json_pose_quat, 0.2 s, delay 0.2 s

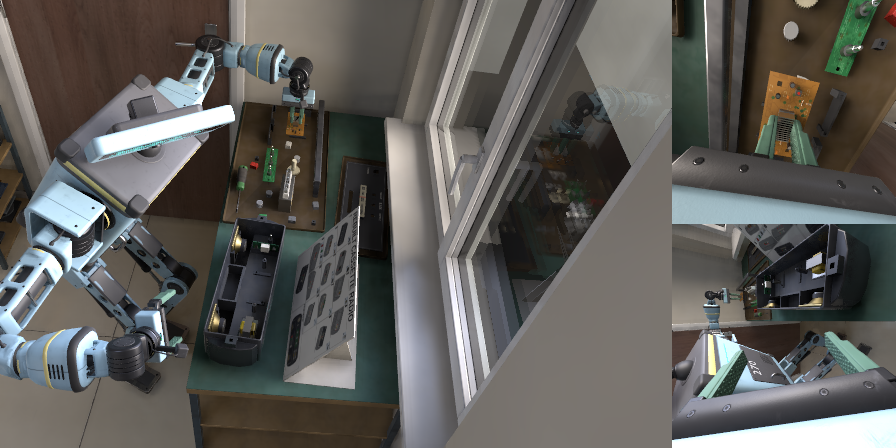R 394 -327 232, -5 85 -52, 37 -47 -80, 108. L 296 643 94, 0 0 -100, -94 -34 0, 19. Base. Camera 877 -946 1461, -15 65 -75, 92 36 13
{"right": {"position": [0.394, -0.327, 0.232], "rotation": [0.484, -0.854, -0.175, -0.071], "gripper": 0.108}, "left": {"position": [0.296, 0.643, 0.094], "rotation": [0.000, -0.819, 0.574, -0.001], "gripper": 0.019}, "base": [0.000, 0.000, 0.000]}

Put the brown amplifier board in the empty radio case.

{"left": {"position": [0.310, 0.533, 0.120], "rotation": [-0.006, -0.815, 0.580, -0.002], "gripper": 0.011}}
